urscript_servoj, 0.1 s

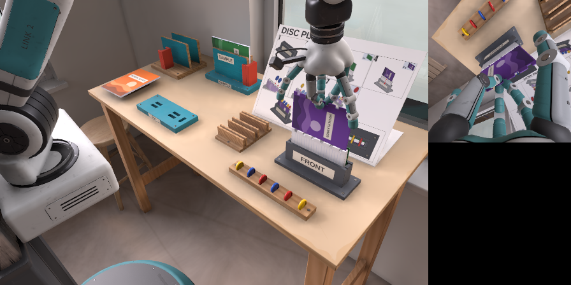R joints 29 28 85 3 62 -35, 598 -288 1022, 10 1 -100, 99 6 10, 0, tips 0 -6 146, 90 -29 145, 6 7 148, -6 7 148, -89 -29 145. Torso joints 642. Camera 70 -624 1395, 44 65 -61, 78 -62 -10
servoj([0.5133, 0.4954, 1.4902, 0.0589, 1.0745, -0.6039])
rq_move(255)
set_thumb([0.000, -0.006, 0.146])
set_index([0.090, -0.029, 0.145])
set_middle([0.006, 0.007, 0.148])
set_ring([-0.006, 0.007, 0.148])
set_little([-0.089, -0.029, 0.145])
set_torso([0.642])

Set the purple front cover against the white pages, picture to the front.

servoj([0.5158, 0.4992, 1.5251, 0.0638, 1.0203, -0.6115])
set_thumb([0.000, 0.004, 0.140])
set_middle([-0.004, -0.005, 0.139])
set_ring([0.005, -0.005, 0.138])
